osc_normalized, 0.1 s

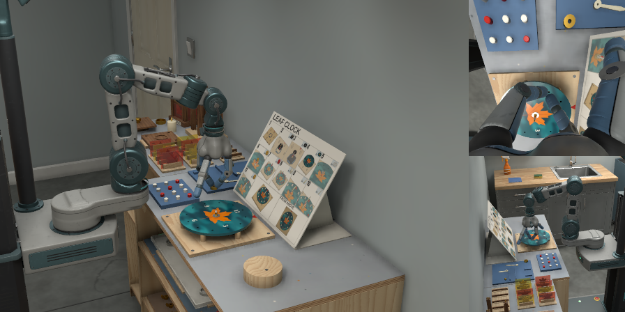R 477 -45 93, 0 1 -100, 70 -72 -1, 1, tips 0 -10 157, 123 0 139, 0 9 157, -123 0 139. Base. Camera -140 -1639 871, 37 85 -38, 92 -39 0

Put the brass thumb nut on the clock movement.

[0.029, 0.091, -0.018, 0.000, 0.001, -0.028, 0.64, 0.000, 0.000, 0.000, -0.006, 0.000, 0.014, 0.000, 0.000, 0.000, 0.000, 0.000, 0.000, 0.000, 0.000, 0.000]
